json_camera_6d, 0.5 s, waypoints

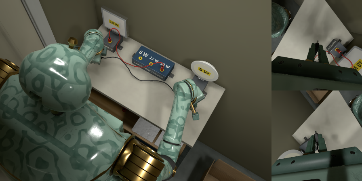R 243 67 1287, 30 32 90, -83 55 8, 12. L -173 -154 1390, -4 19 98, 12 -97 19, 12. Base. Camera 2166, 0 -42 -91
{"right": {"position": [0.243, 0.067, 1.287], "rotation": [0.468, 0.771, -0.432, -0.831, 0.550, 0.081], "gripper": 0.012}, "left": {"position": [-0.173, -0.154, 1.390], "rotation": [-0.992, -0.127, -0.013, 0.122, -0.973, 0.194], "gripper": 0.012}, "base": [0.000, 0.000, 0.000]}

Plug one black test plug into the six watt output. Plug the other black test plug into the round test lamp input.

{"right": {"position": [0.250, 0.028, 1.289], "rotation": [0.128, 0.991, -0.024, -0.952, 0.130, 0.278], "gripper": 0.000}, "left": {"position": [-0.096, -0.161, 1.377], "rotation": [-0.912, 0.299, 0.283, -0.257, -0.950, 0.174], "gripper": 0.000}, "base": [0.000, 0.000, 0.000]}
